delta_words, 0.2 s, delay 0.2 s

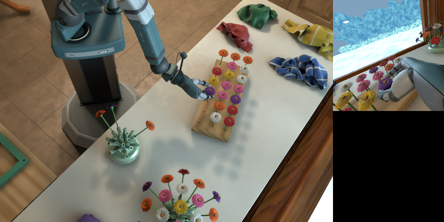R 207 1038 698, 84 50 22, 26 0 -97, 27, tips 15 17 124, 15 73 126, 7 44 74. Base. Camera 1177, 2 87 50, 100 -3 0

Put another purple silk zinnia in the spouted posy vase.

R up 13 tipaway 0 close 16t500507499i500494499m500500497
